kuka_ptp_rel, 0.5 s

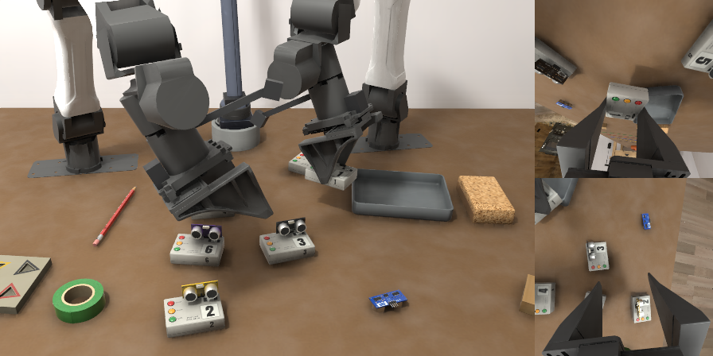R joints 24 22 87 51 70 103, 437 -25 124, 16 45 -88, 95 18 26, 75. L joints 45 3 112 65 115 93, 282 121 71, 29 30 -91, -74 67 -2, 49. Camera 1000 -105 480, -86 15 -49, 17 99 0

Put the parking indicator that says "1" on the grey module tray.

L: PTP_REL {A1 -20.35, A2 -8.12, A3 11.76, A4 -1.89, A5 0.00, A6 2.10}
L: GRIP(39.4)
